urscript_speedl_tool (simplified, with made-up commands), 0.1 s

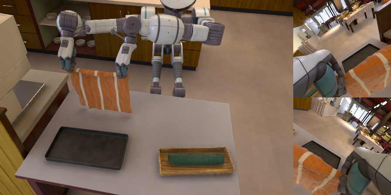R -384 705 979, -1 100 -6, -16 -6 -98, 0, tips 24 45 134, 29 65 136, 8 56 79. L -108 707 934, -2 100 -5, 17 5 98, 0, tips 24 -46 133, 28 -65 135, 9 -56 79. Base. Camera 997, 1 67 74, 100 -2 0

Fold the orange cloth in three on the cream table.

right: speedl(in_tool([0.000, -0.002, 0.040, 0.00, 0.00, 0.00]), a=5)
right: rq_move(254)
right: set_thumb([0.000, 0.000, 0.000])
right: set_index([0.000, 0.000, 0.000])
right: set_middle([0.000, 0.000, 0.000])
left: speedl(in_tool([-0.001, 0.012, 0.039, 0.00, 0.00, 0.00]), a=5)
left: rq_move(255)
left: set_thumb([0.000, 0.000, 0.000])
left: set_index([0.000, 0.000, 0.000])
left: set_middle([0.000, 0.000, 0.000])
set_base([0.000, 0.000, 0.00])
